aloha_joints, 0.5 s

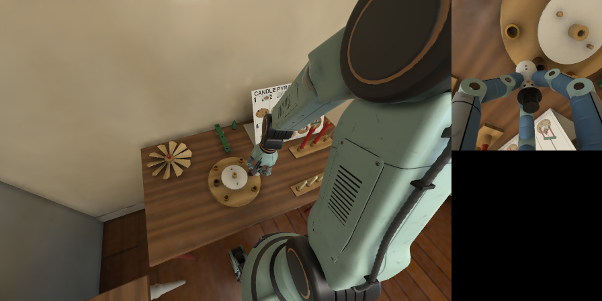R joints 11 10 137 10 24 -28, 311 -53 129, 3 4 -100, 99 14 4, 14, tips 0 -13 145, 14 8 146, -13 8 146. Torso joints 284. Base. Camera 40 186 725, 55 -19 -81, -33 -94 0
[0.197, 0.181, 2.393, 0.174, 0.422, -0.494, 0.10, 0.000, -0.013, 0.145, 0.014, 0.008, 0.146, -0.013, 0.008, 0.146, 0.284, 0.000, 0.000, 0.000]

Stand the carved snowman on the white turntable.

[0.093, 0.156, 2.417, 0.159, 0.413, -0.752, 0.00, 0.000, -0.004, 0.141, -0.001, 0.001, 0.138, 0.001, 0.000, 0.138, 0.284, 0.000, 0.000, 0.000]
